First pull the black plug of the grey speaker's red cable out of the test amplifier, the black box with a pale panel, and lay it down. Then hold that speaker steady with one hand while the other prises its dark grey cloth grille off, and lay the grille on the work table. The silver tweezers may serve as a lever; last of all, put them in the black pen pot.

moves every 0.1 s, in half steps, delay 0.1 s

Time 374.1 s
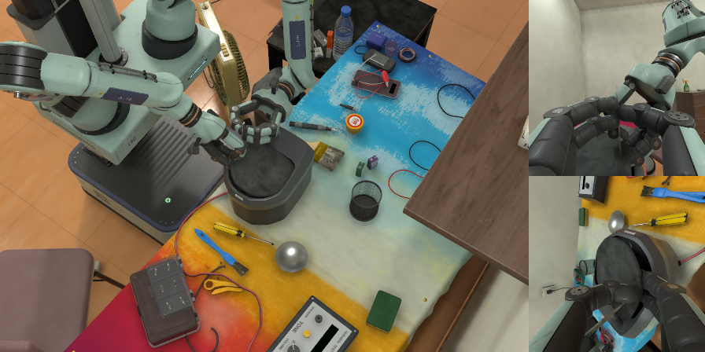C562 R467866455564573474433569527000t500516647i515536686m485538680e363755448 L468850465447476419416501555000t500511658i515493660m485493660e493786557

R508500497t500500498i500499500
R509500495t500500499i500500501m501501500
Rm501501500
Rt500500501i500499500m501501500
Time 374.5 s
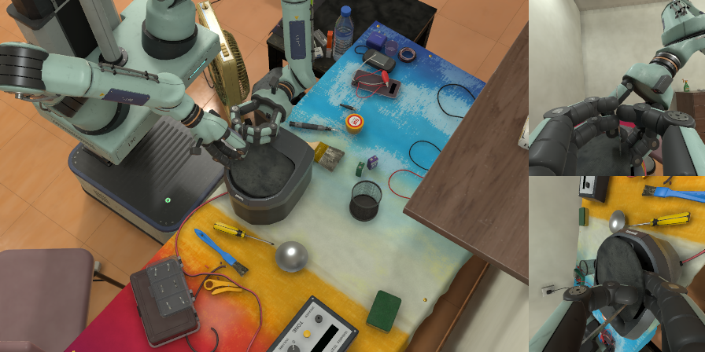C562 R468866455564573474433569527000t500516646i515539687m485539680e363755448 L468850465447476419416501555000t500511658i515493660m485493660e493786557

Ri500499500m501501500
Rt500500502m501501500
Rt500500502m501501500
Rt500500503m501501500 Lt500476481i500519488m500520485
R503498500 L500500500
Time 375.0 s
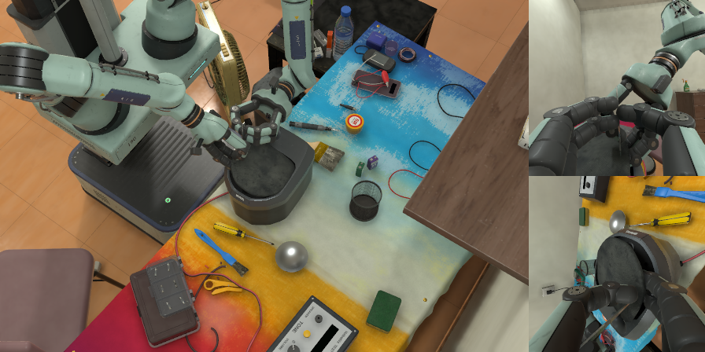C562 R468866455564573474433569527000t500516648i515539687m485539680e363755448 L468850465447476419416501555000t500511658i515493660m485493660e493786557

R504496499
R506494498 L500498500
R508496497t500499498
R510498497i500499500 L500496500
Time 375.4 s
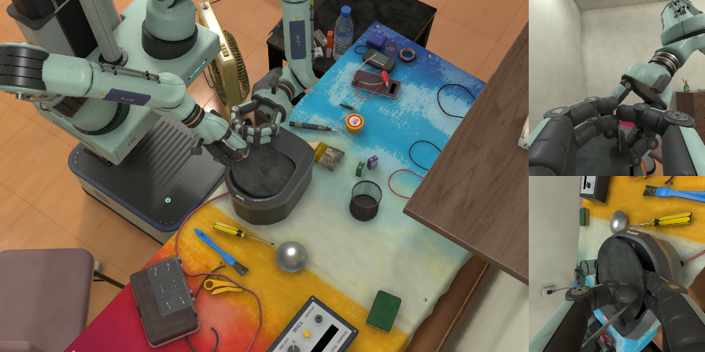C562 R468865454564573474433569527002t500516650i515540687m485541680e363755448 L468850465447476419416501555000t500511659i515493660m485493660e493786558

R510498497t500500498m500501500
Rt500501498i500499500
Rt500501499i500499500
Ri500499500
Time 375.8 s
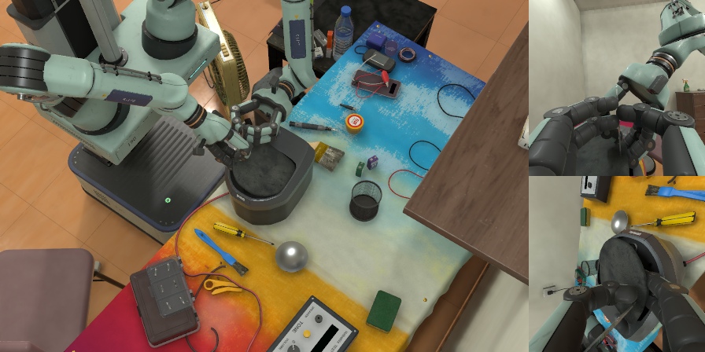C562 R470865454564572474433569527003t500517647i515542687m485542680e364755447 L468849465447476419416501555000t500511659i515493660m485493660e493786558

Rt500500501i500499500
Rt500500502i500499500
R500500500t500497505i500500501
Ri500500501m500501500
Rt500498500i500501500
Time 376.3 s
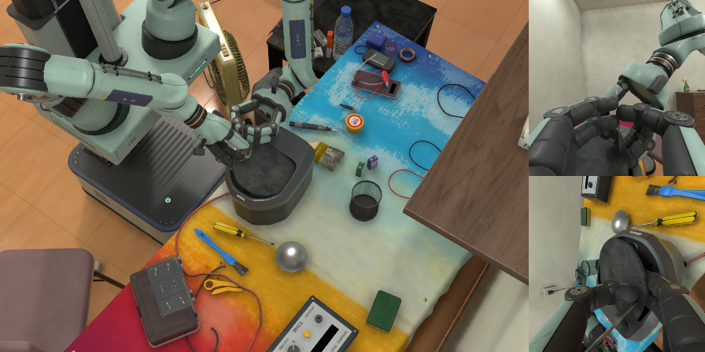C562 R470865454564572474433569527005t500515651i515542687m485542680e364755447 L468849465447476419416501555000t500511659i515493660m485493660e493786558

Ri500501500
hold
Rt500500499
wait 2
Rt500500501
hold
Rt500500502
